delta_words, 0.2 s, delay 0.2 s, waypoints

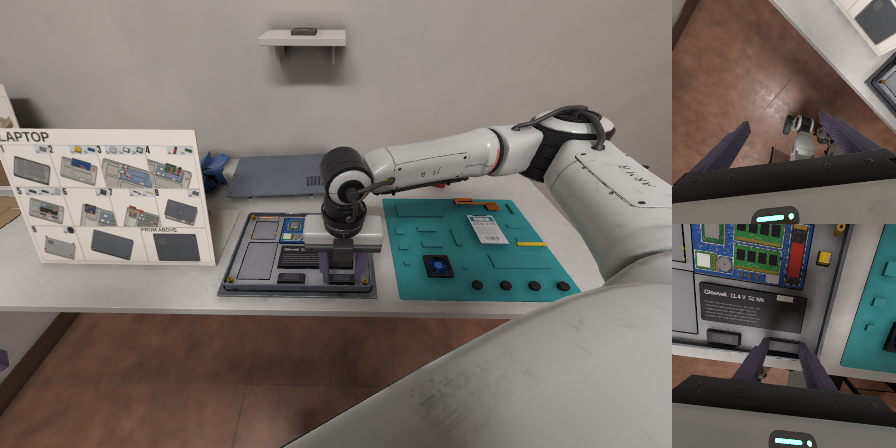R 12 441 259, 0 100 0, 100 0 -2, 55. L -412 277 10, 0 100 0, 66 0 75, 128. Base. Head -24 47. Camera 1275, 0 73 68, 100 0 0

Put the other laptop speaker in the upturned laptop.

R down 1 tipaway 0 open 7 L up 1 tipaway 0 B500500499
